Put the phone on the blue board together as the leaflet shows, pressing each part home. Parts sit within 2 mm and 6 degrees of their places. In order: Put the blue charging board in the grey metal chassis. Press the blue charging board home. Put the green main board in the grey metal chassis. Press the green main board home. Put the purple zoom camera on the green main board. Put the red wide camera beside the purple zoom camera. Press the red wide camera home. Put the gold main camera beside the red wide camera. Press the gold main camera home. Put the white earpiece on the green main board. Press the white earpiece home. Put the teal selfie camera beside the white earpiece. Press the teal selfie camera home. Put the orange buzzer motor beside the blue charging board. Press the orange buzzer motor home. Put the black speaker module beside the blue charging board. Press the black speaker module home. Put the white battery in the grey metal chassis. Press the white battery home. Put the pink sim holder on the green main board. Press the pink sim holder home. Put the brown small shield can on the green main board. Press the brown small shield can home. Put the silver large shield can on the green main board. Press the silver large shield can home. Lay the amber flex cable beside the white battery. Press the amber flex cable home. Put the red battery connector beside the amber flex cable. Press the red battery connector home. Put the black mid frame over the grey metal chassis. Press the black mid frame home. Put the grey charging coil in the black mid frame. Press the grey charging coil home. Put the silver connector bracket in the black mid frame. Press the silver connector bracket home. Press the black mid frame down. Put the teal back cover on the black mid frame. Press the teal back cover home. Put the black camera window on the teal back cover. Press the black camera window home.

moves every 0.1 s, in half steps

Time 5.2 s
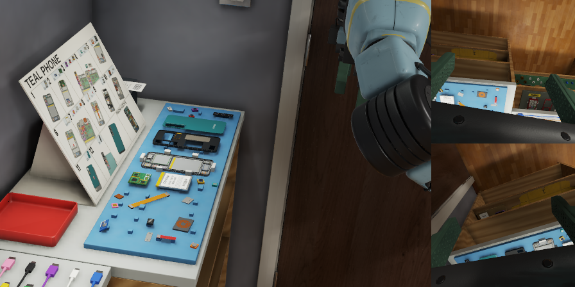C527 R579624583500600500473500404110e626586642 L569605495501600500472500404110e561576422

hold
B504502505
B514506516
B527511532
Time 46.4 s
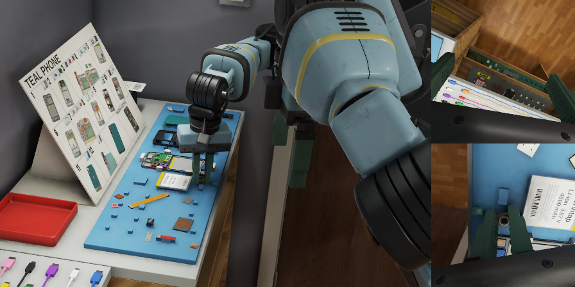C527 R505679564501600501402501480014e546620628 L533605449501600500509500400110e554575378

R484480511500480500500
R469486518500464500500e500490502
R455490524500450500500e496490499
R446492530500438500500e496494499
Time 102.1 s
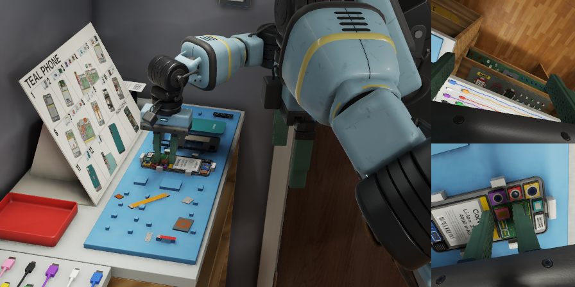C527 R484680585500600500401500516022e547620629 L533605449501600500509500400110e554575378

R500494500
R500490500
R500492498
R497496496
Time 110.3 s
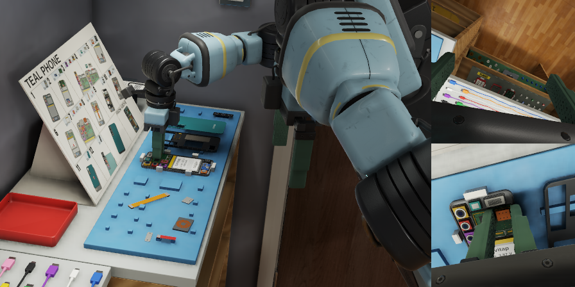C527 R479680593500600500516500599019e547620629 L533605449501600500509500400110e554575378

hold
R500496500500500498500
hold
R500500500500500500481
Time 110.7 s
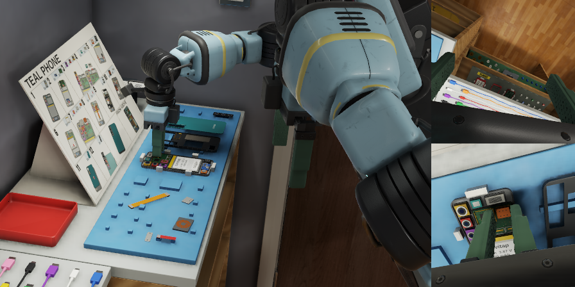C527 R479679593500600499516500599019e547620629 L533605449501600500509500400110e554575378

hold
hold
R500502500
R500504500
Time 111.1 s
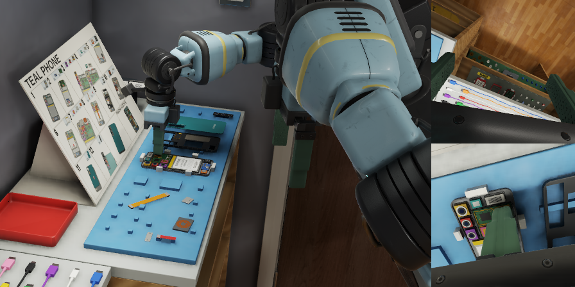C527 R479679593500600499516500599000e547620629 L533605449501600500509500400110e554575378

R500506500
R500512500
R500520500
R500530500
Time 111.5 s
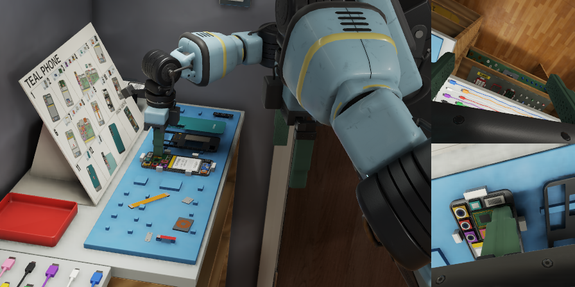C527 R479680593499600500516500599000e547620629 L534605448501600500509500400110e554575378

R500538500
R500544500
hold
hold
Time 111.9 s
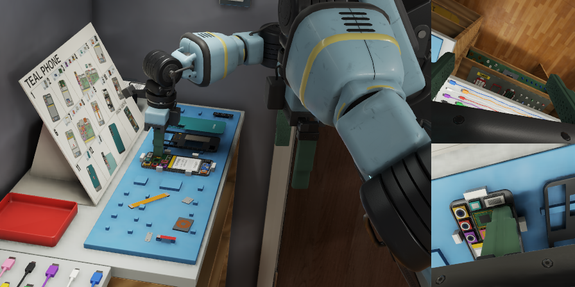C527 R479680593499600500516500599000e547620629 L534605448500600500509500400110e554575378

R502522500
R502504500
R500494500
R501486496500500500528
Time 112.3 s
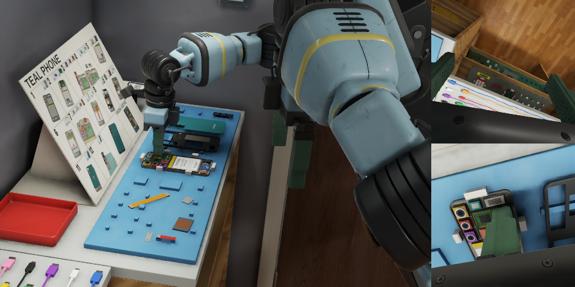C527 R479680593500600500516500599000e547620629 L533605449501600500510500400110e554575378

R510478476500504500500
R520474452500510500500
R531478424500516500500e486486492
R542488401500522500500e475486484
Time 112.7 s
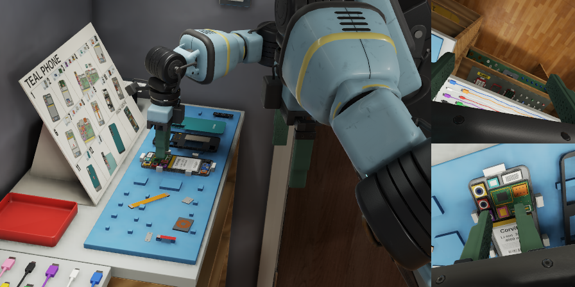C527 R483675583500600500523500597028e546618628 L533605449501600500509500400110e554575378

R547496386500524500500e463492476
R551500382498526500500e456494469
R547506386498524498500
R543510397500522498500
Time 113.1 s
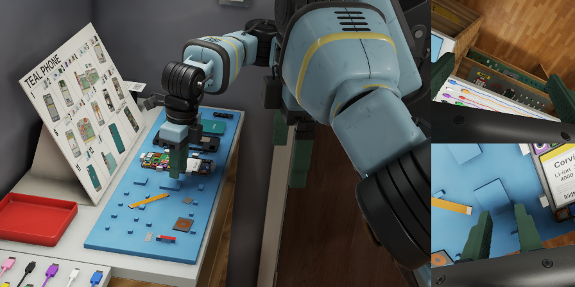C527 R493675558500600500540500592028e537617622 L534605449501600500509500400110e554575378

R533518419500518500500
R523524443498514500500
R511518472
hold
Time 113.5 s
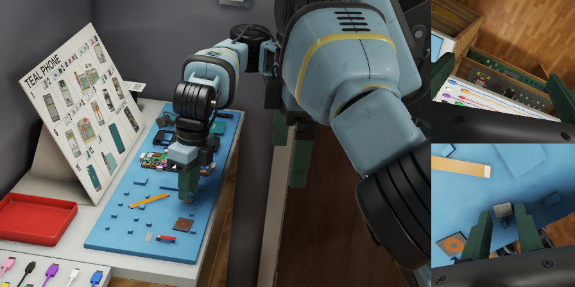C527 R498679545500600500549500587028e529619616 L533605448501600500509500400110e554575378

R500500500
hold
R500502500
R500506502
R500512502
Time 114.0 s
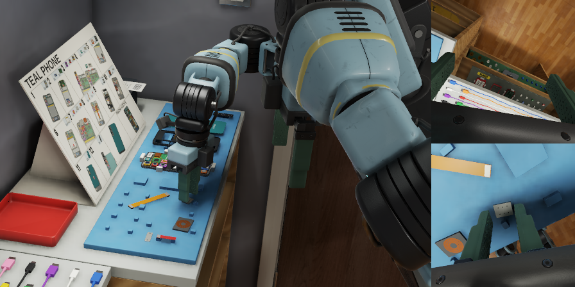C527 R498680545500600499549501587028e529619616 L533605448501600500509500400110e554575378

R500514500
R500514500
R500510500
R500506500
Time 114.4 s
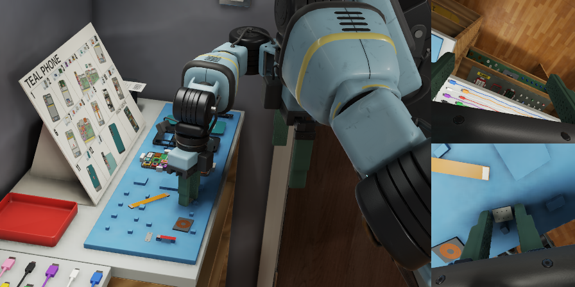C527 R498682545500600499549501587028e529620616 L533605449501600500509500400110e554575378

hold
hold
R500504500500500500490
hold
hold
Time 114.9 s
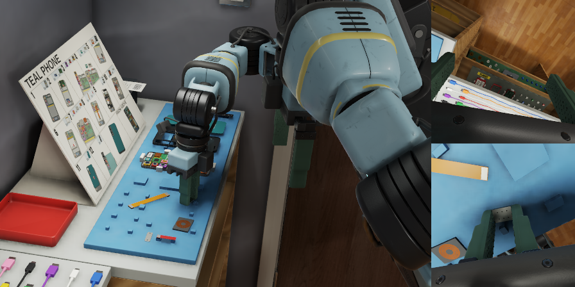C527 R498682545500600500549500587021e529620616 L534605449501600500509500400110e554575378

hold
R498496498
R498482498
R493472509500498500500
R487474531500494500500e517486515
